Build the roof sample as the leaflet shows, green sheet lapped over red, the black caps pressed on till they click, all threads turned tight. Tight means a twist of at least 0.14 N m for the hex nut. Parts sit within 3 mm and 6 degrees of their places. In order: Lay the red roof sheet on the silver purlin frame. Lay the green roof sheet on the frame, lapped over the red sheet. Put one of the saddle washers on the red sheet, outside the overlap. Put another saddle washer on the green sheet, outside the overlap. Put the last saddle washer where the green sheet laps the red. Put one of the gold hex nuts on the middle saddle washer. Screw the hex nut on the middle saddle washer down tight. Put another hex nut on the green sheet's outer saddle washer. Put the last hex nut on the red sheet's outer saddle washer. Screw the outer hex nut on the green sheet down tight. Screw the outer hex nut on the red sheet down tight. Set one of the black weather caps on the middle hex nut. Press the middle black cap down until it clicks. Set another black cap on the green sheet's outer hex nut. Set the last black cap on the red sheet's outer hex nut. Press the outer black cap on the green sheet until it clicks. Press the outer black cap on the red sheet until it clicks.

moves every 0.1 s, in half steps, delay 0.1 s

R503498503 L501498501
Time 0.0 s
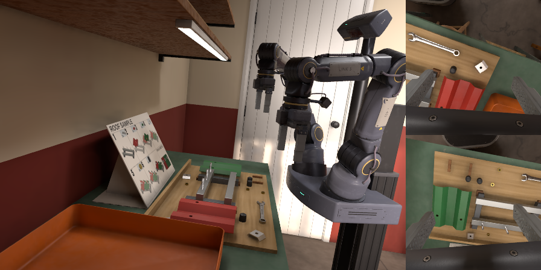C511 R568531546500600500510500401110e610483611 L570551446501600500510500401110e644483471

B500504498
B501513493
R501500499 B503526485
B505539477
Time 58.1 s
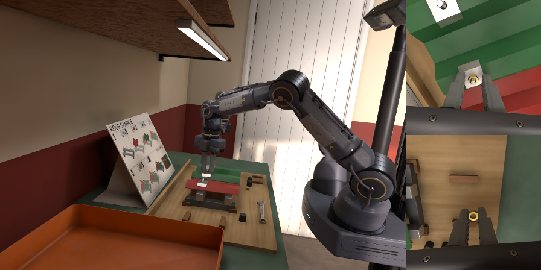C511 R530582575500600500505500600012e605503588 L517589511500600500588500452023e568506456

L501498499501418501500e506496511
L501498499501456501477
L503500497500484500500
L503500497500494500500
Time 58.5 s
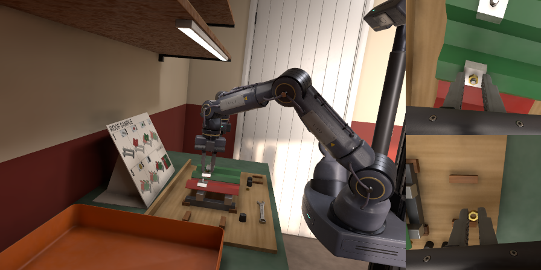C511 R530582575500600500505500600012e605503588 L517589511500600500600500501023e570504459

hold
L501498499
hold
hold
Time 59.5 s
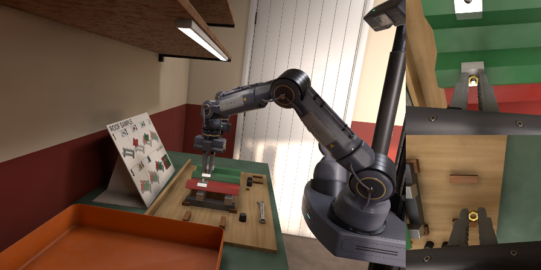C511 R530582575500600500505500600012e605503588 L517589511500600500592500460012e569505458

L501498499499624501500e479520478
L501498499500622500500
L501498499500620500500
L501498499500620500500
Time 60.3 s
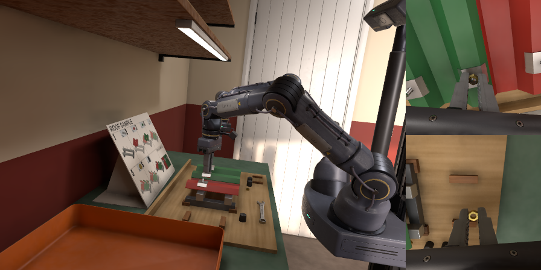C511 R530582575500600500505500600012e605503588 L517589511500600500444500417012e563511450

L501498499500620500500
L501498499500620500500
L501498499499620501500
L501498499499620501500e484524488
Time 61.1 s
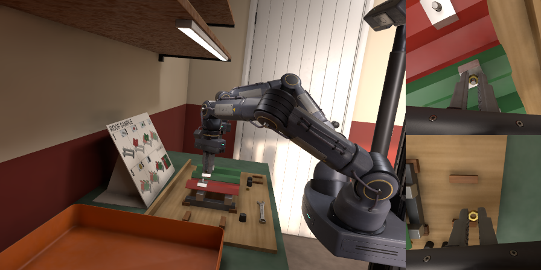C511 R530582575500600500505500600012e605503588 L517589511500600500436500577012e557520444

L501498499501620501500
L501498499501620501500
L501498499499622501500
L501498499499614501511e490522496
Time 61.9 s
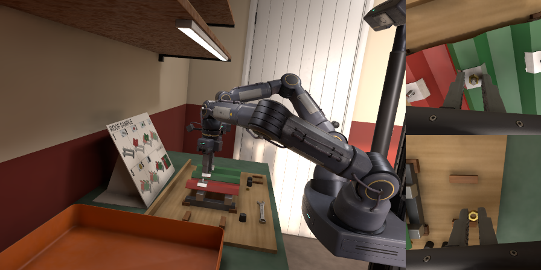C511 R530582575500600500505500600012e605503588 L517589511500600499549501587023e554526442

hold
L504500498503490500500
L504498498503452500500
L501498499500408500500
L501498499500386500500
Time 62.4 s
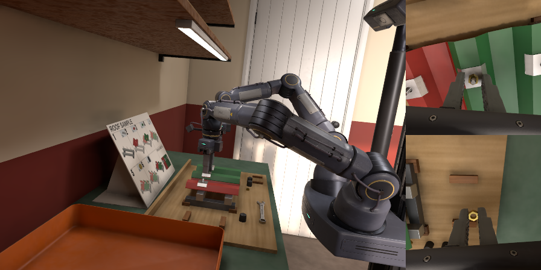C511 R530582575500600500505500600012e605503588 L517590511500600500537500593023e554526441

L501498499500380500500e508486510
L503498497500380500500
L501498499500380500500
L503498500501382501500
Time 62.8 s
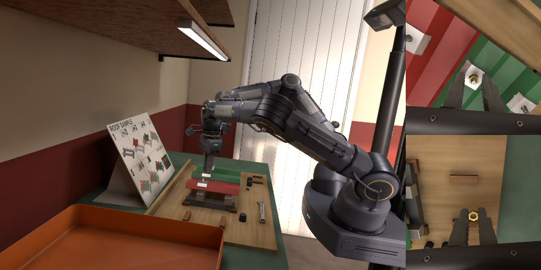C511 R530582575500600500505500600012e605503588 L517590511500600500446500584023e557520444

L501498499500380500500e508486510
L501498499501382499500
L500498497501380499500
L503498500501380501500
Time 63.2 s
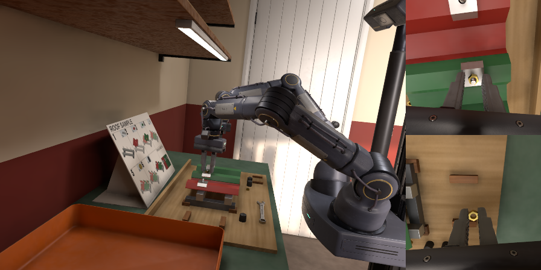C511 R530582575500600500505500600012e605503588 L517589511500600500403500525023e558518445

L503498500500380500500e512484514
L503498497500382500500
L500500497500378500500
L503498500500380500500
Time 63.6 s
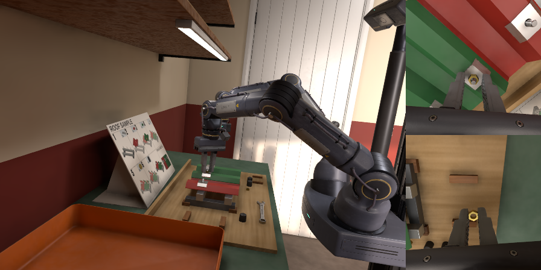C511 R530582575500600500505500600012e605503588 L517589511500600500424500435023e562512449

L501498499503380500500e510488512
L503498497501384501500
L503500497500380500500
L503498500500380500500
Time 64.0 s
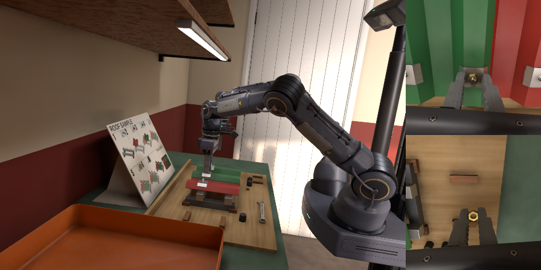C511 R530582575500600500505500600012e605503588 L517590511500600500489500401023e564510451

L501498499501382501500e511490515
L501498499501382501500
L501498499503380500500
L501498499501380499500
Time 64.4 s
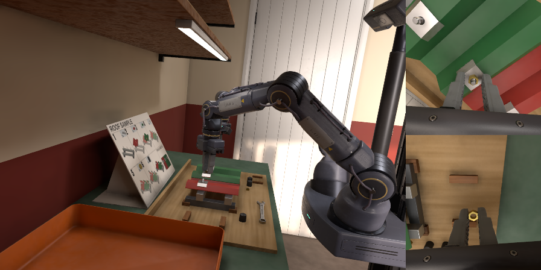C511 R530582575500600500505500600012e605503588 L517590511500600500568500427023e567507455

L503498497500388500500
L501498499500418500500
L501498499500456500477
L500500497500482500500
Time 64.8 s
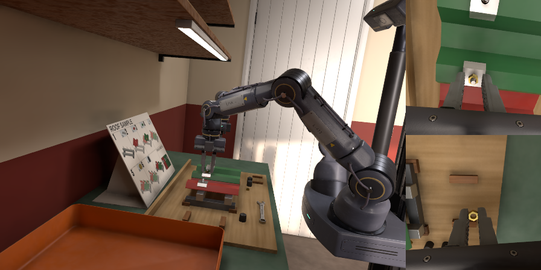C511 R530582575500600500505500600012e605503588 L517589511500600500600500493023e570504459

hold
hold
L504498498
hold
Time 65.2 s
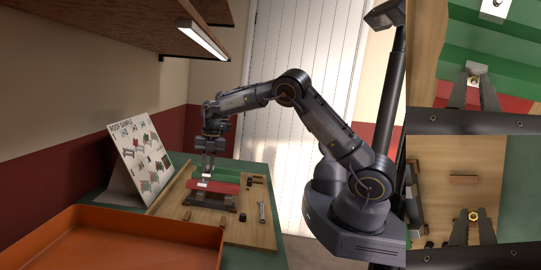C511 R530582575500600500505500600012e605503588 L517590511500600500600500502013e571504460

hold
hold
hold
L501498499500548500500
L501498499500596500500e481514477
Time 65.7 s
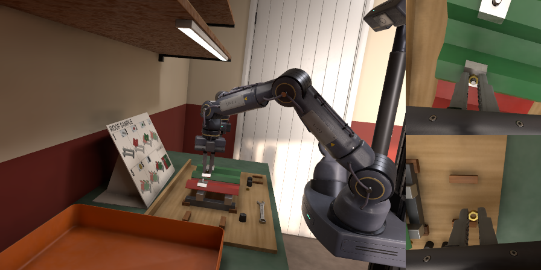C511 R530582575500600500505500600012e605503588 L517590511500600500599500490012e570504459

L501498499500620500500
L501498499500620500500
L501498499500620500500
L501498499500620500500
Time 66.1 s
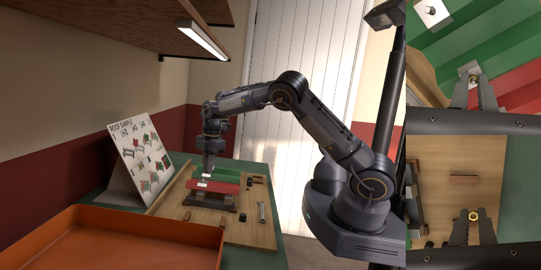C511 R530582575500600500505500600012e605503588 L517590511500600500557500418012e567507454

L501498499500622500500
L501498499500620500500e481522480
L501498499500620500500
L501498499500620500500
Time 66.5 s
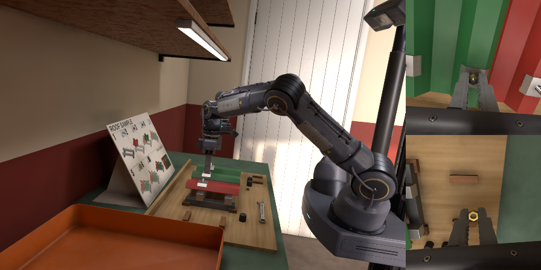C511 R530582575500600500505500600012e605503588 L517590511500600500474500403012e563511450

L501498499500622500500
L501498499500622500500e482524484
L501498499500620500500
L501498499500622500500
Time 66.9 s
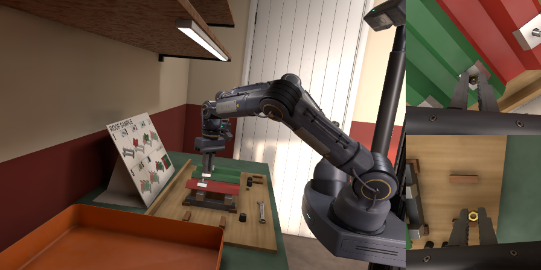C511 R530582575500600500505500600012e605503588 L517590511500600500409500458012e560515447

L501498499499622501500
L501498499499622501500e485524489
L501498499500622500500
L501498499500620500500
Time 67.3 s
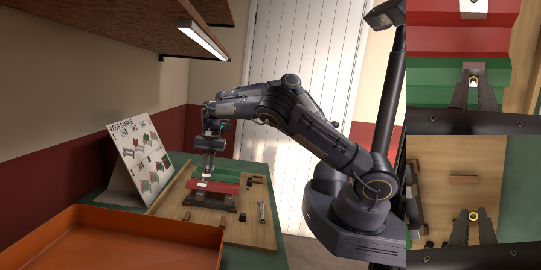C511 R530582575500600500505500600012e605503588 L517590511500600500410500543012e557519445

L501498499500620500500
L501498499500622500500e487526491
L501498499501620501500
L501498499501622501500
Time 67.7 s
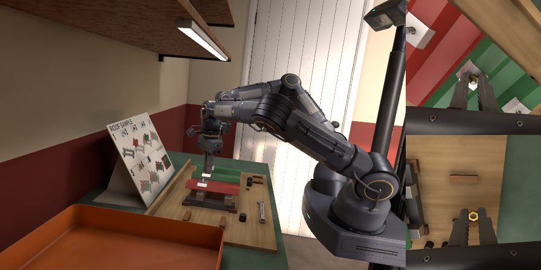C511 R530582575500600500505500600012e605503588 L517590511500600500465500594012e556522443

L501498499499620501500
L501498499499614501511
L501498499500572500500e493518496
hold
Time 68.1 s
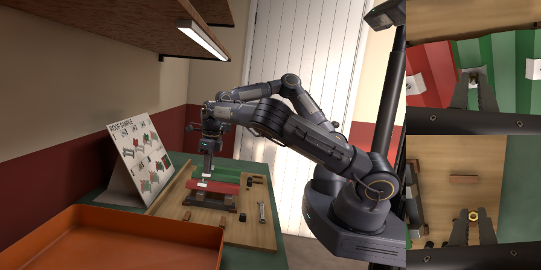C511 R530582575500600500505500600012e605503588 L517590511500600500544500590012e554525442

hold
hold
hold
L504500498500494500500
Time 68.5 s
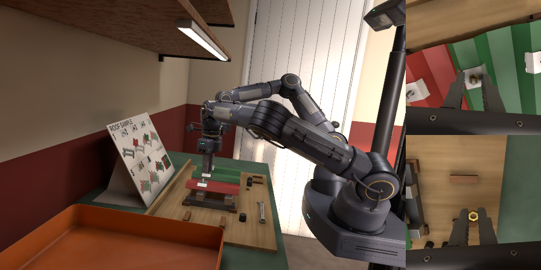C511 R530582575500600500505500600012e605503588 L517590511500600500548500588023e554527442

L503500500500456500500
L503498500501416501500
L501498499501392501500
L503498497500388500500e506488505
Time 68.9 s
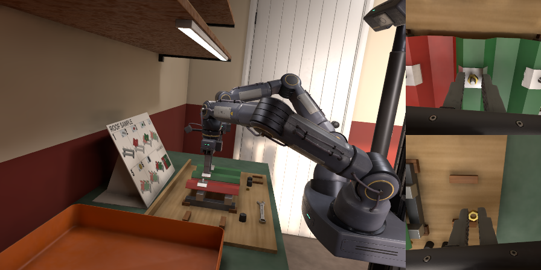C511 R530582575500600500505500600012e605503588 L517590511500600500501500600023e555524442

L501498499500386500500
L501498499501388499500
L501498499500388500500
L503498497500390500500
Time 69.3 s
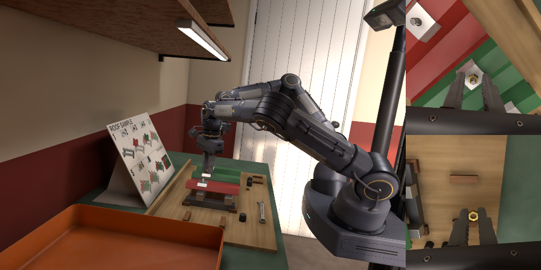C511 R530582575500600500505500600012e605503588 L517590511500600500436500576023e556521443

L503498500501388501500e509486508
L501498499501396501500
L500498497500422500500
L501498499501458499477
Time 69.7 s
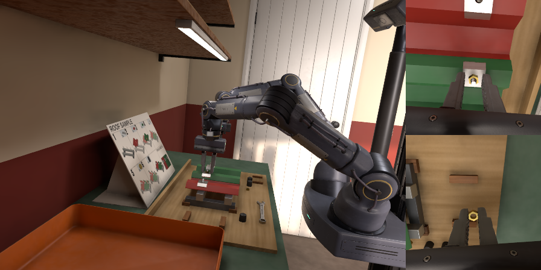C511 R530582575500600500505500600012e605503588 L517590511499600500400499506023e559517446

L501500499501482499500
L503500497
hold
hold
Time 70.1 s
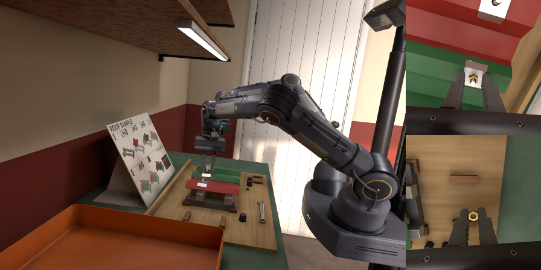C511 R530582575500600500505500600012e605503588 L517590511500600500400500498018e559517446

hold
L501498499500508500500
L501498499499546501500
L501498499499586501500
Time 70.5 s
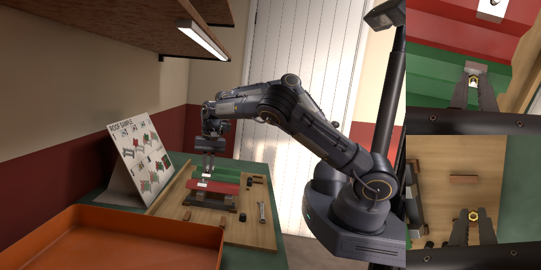C511 R530582575500600500505500600012e605503588 L517590511500600500400500503012e559517446

L501498499500608500500e485524489
L501498499500612500500
L501498499500614500500
L501498499500614500500
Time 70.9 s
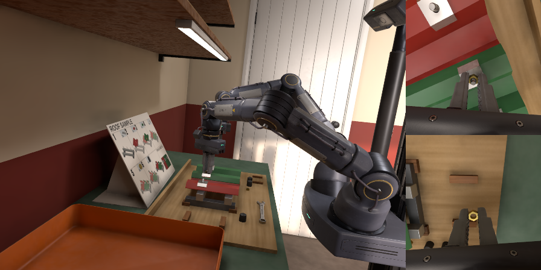C511 R530582575500600500505500600012e605503588 L517590511500600500430500571012e557520444

L501498499500612500500e488524492
L501498499500612500500
L501498499501612501500
L501498499501604501500
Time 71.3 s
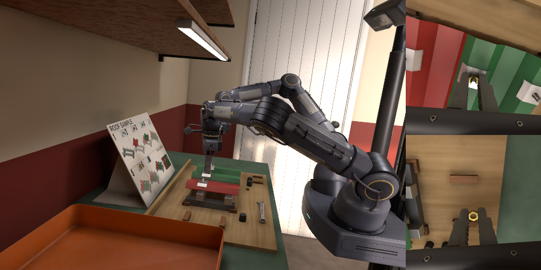C511 R530582575500600500505500600012e605503588 L517590511500600500513500599012e554525442

L501498499500568500500
hold
hold
hold
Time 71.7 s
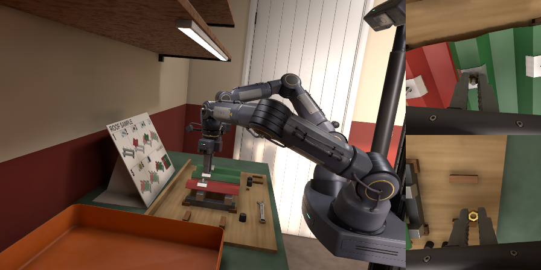C511 R530582575500600500505500600012e605503588 L517590511500600500542500591012e554526442

L501498499500500500511
hold
hold
hold
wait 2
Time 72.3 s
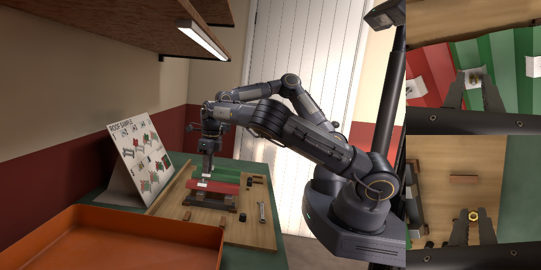C511 R530582575500600500505500600012e605503588 L517590511500600500542500591023e554526442

L506490500
L508472500501498501500
L514462502501476501500e507484501
L522466506500440500500e510480504
L532480510500414500504e512476508
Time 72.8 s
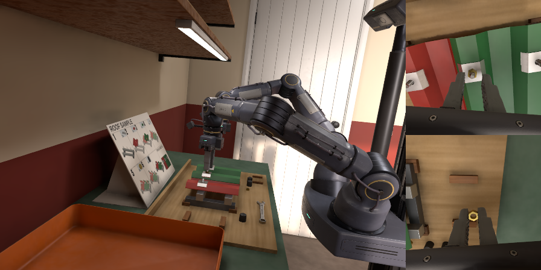C511 R530582575500600500505500600012e605503588 L519584512500600500531500595023e556522442

L543490512500404500500e516472506
L552496515500402500500e516472506
L555500517500404500500
L556502519501404499500
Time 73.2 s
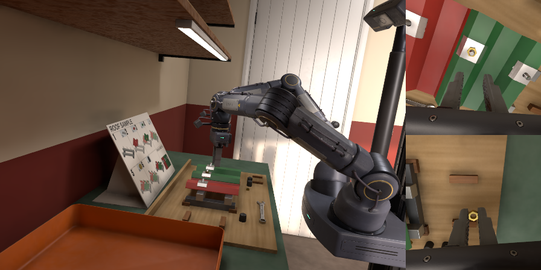C511 R530582575500600500505500600012e605503588 L528583515500600500464500593027e559516443

L557504517501404499500
L557504517500402500500
L555504517500404500500
L555504517501404499500e521476516
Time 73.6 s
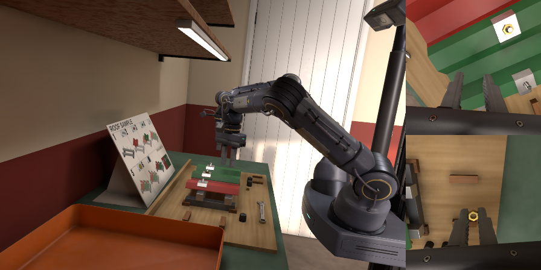C511 R530582575500600500505500600012e605503588 L538584518500600500418500557027e563510445

L553504516501402499500e521476516
L553504516500402500500e525474520
L553504516500402500500e527472524
L547504513500404500500
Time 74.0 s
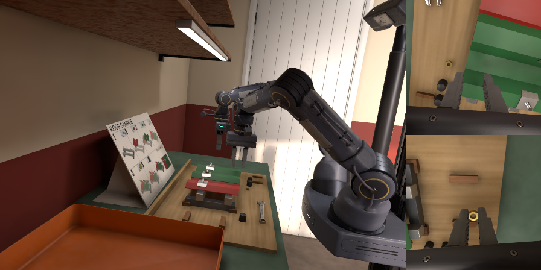C511 R530582575500600500505500600012e605503588 L549585522500600500400500491027e568504449

L540504512501406499500
L534508510501406499500
L529512507500404500500
L522518506500404500500
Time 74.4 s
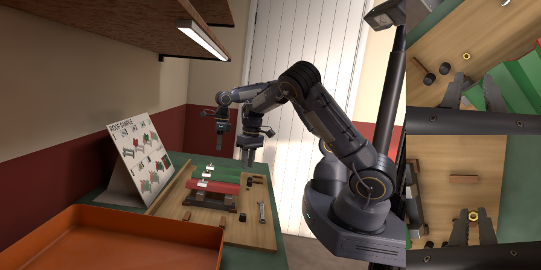C511 R530582575500600500505500600012e605503588 L557587525500600500429500429027e574499454

L516526504501404501500e514494521
L508534500503404500500e509498522
L504540498501404499500e510498525
L501538499500414500500e510500528
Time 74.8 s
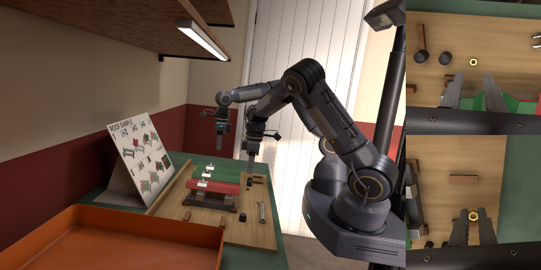C511 R530582575500600500505500600012e605503588 L560592526500600500491500400027e578497459

L501534499500438500500
L501524499501462501500
L503510497501484501500
L503500497500496500500
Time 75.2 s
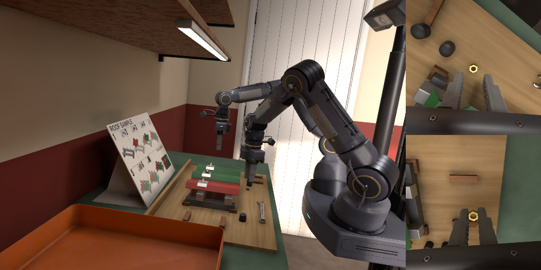C511 R530582575500600500505500600012e605503588 L560600527500600500539500408027e580497464

hold
hold
L501514499
L501528499
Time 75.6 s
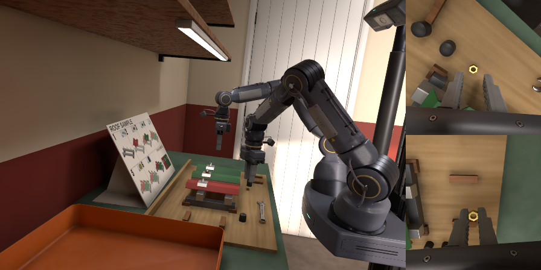C511 R530582575500600500505500600012e605503588 L560600526500600500539500408027e579497465

L501536496500502500500
L500534497
L500528497
L501518499
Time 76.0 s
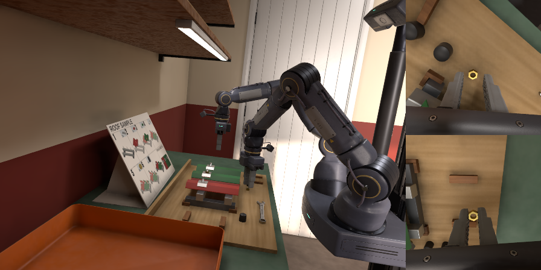C511 R530582575500600500505500600012e605503588 L560606526500600500539500408027e578500467

L501510499
L501506499501500501473
hold
hold
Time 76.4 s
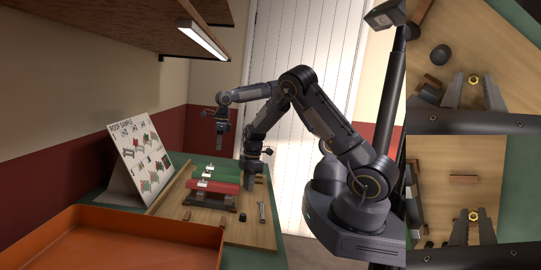C511 R530582575500600500505500600012e605503588 L560610526500600500539500408027e577501468

hold
hold
hold
hold
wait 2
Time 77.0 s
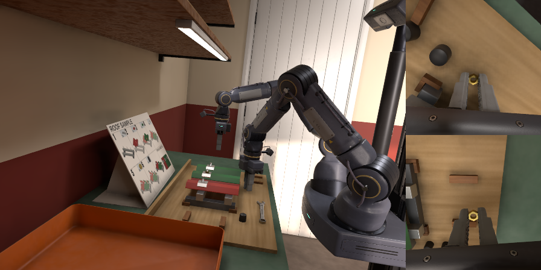C511 R530582575500600500505500600012e605503588 L560610526500600500539500408013e577501468

hold
L503496497
L503480497
L503458497500496500500
L500432497500478500500
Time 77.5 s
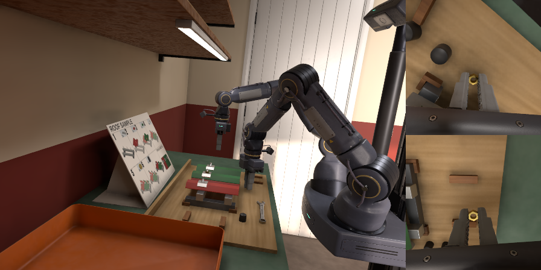C511 R530582575500600500505500600012e605503588 L560606526500600500540500408012e578499466

L497414494500460500500
L487414485500446500500e527470470
R501498496 L476428476500438500500
R496498478 L456452459501432499500
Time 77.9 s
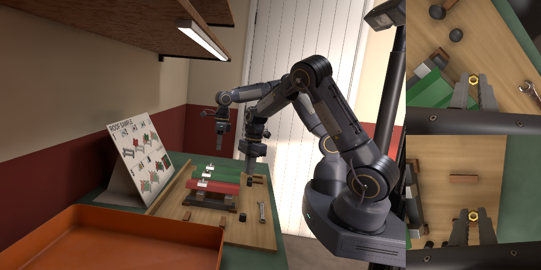C511 R530582575500600500505500600012e605503588 L557589524499600500570500428012e585492460

R491498457 L440472447501428499500
R486498430 L423486433500424500500
R482500410 L418490427500422500500
R482500402 L415490424500422500500
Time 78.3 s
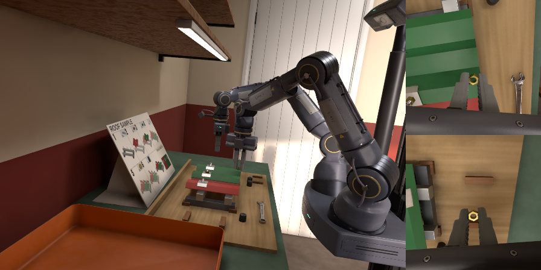C511 R527582562500600500505500600012e600504584 L542585511500600500597500475012e585491455

R480500403 L416490426500424500500
R481500412 L420492430499422501500
R484500426 L429494435499426501500
R487502440 L438494443500428500500e480514492
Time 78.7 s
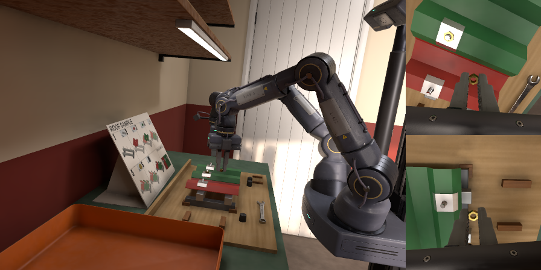C511 R523583544500600500505500600012e592505576 L526584497500600500595500530012e582492453

R491506451 L447494451500434500500
R494510465 L454498461500440500500
R499512477 L463504469499448501500
R501508490 L476510478500464503500
